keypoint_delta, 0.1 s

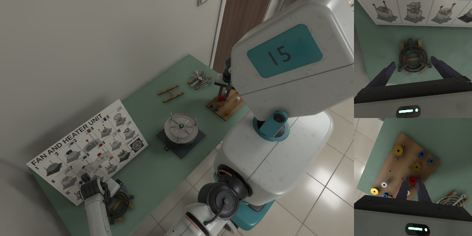R 266 966 727, 0 100 0, -94 0 34, 25. L -272 937 142, 0 100 0, 58 0 82, 125. Camera 1809, 0 85 52, 100 0 0

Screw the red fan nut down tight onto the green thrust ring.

R499493499477500509523500492
